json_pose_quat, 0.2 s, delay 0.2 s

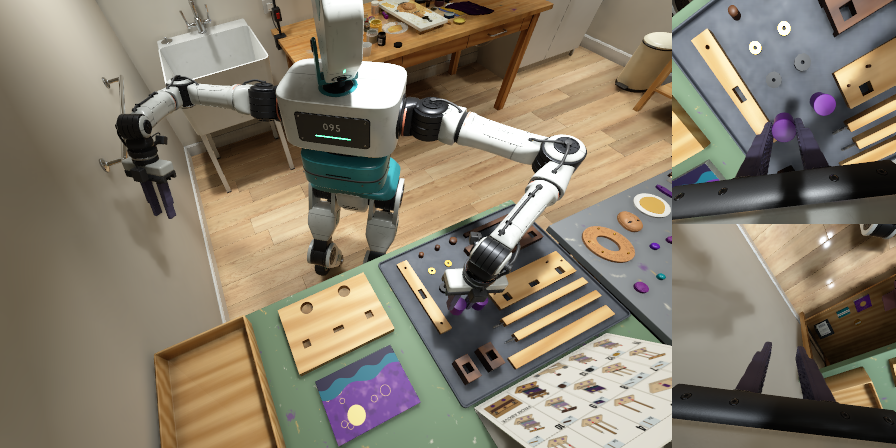R 396 -470 202, 34 0 -94, 0 100 0, 40. L 413 406 76, 0 -1 -100, -31 95 -1, 35. Base. Camera 794 247 906, -54 -23 -81, -28 96 -8
{"right": {"position": [0.396, -0.470, 0.202], "rotation": [0.173, 0.000, 0.985, 0.000], "gripper": 0.040}, "left": {"position": [0.413, 0.406, 0.076], "rotation": [0.002, 0.158, -0.988, 0.004], "gripper": 0.035}, "base": [0.000, 0.000, 0.000]}

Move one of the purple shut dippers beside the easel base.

{"right": {"position": [0.396, -0.471, 0.201]}, "left": {"position": [0.434, 0.323, 0.098], "rotation": [0.008, 0.108, -0.994, 0.009], "gripper": 0.029}}
